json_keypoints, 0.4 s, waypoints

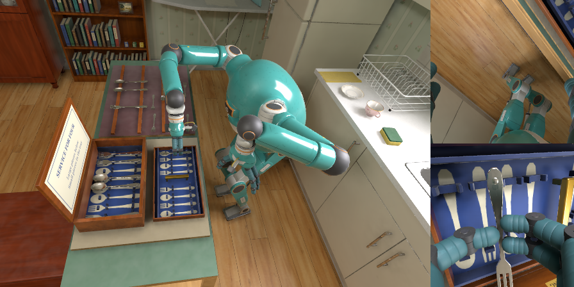R 467 188 65, 5 37 -93, 18 91 37, 1, tips 0 -11 129, 12 6 131, -12 7 130. L 319 440 186, -1 0 -100, 57 -82 -1, 126, tips 0 75 145, 12 -74 147, -12 -74 147. Base. Camera 629 894 914, -29 -62 -73, -94 32 10
{"right": {"points": [461.3, 144.3, 176.1, 465.0, 178.8, 60.7, 468.8, 197.5, 68.3], "thumb": [0.0, -11.1, 129.3], "index": [11.5, 6.4, 130.9], "middle": [-11.5, 6.6, 130.3]}, "left": {"points": [320.2, 440.0, 305.7, 360.8, 380.2, 185.3, 277.3, 500.1, 186.2], "thumb": [0.0, 75.1, 145.4], "index": [11.5, -74.0, 146.6], "middle": [-11.5, -74.0, 146.6]}, "base": [0.0, 0.0, 0.000]}

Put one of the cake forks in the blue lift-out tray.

{"right": {"points": [460.2, 188.2, 182.4, 466.2, 223.8, 67.6, 470.5, 241.9, 75.1], "thumb": [0.0, -6.2, 126.0], "index": [11.5, 0.9, 127.9], "middle": [-11.5, 3.5, 127.5]}, "left": {"points": [319.8, 440.1, 306.0, 360.4, 380.1, 185.6, 276.9, 500.0, 186.4]}, "base": [0.0, 0.2, 0.000]}
